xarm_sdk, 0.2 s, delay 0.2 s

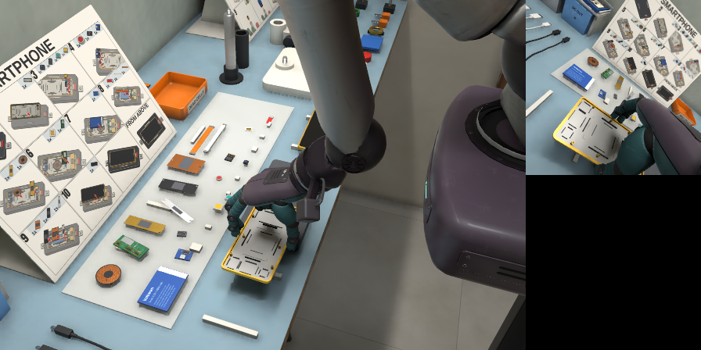R 369 38 62, 2 0 -100, 100 -2 2, 74, tips 15 2 125, 23 91 125, 7 91 125, -10 42 56, -22 42 51. Camera 189 556 674, 25 -71 -66, -94 -34 1
arm.set_servo_cartesian([369.5, 38.4, 62.4, 179.1, 0.2, 88.6])
arm.set_gripper_position(657)
arm.move_thumb(14.9, 2.1, 124.6)
arm.move_index(23.4, 91.1, 125.2)
arm.move_middle(6.7, 91.5, 125.4)
arm.move_ring(-10.5, 42.3, 55.8)
arm.move_little(-22.1, 41.8, 50.7)

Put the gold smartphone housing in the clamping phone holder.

arm.set_servo_cartesian([377.3, -76.8, 52.9, 179.7, 0.2, 89.6])
arm.set_gripper_position(529)
arm.move_thumb(15.9, 18.2, 125.1)
arm.move_index(23.1, 82.8, 125.7)
arm.move_middle(6.6, 84.7, 125.2)
arm.move_ring(-10.7, 42.6, 55.7)
arm.move_little(-21.4, 41.0, 51.2)
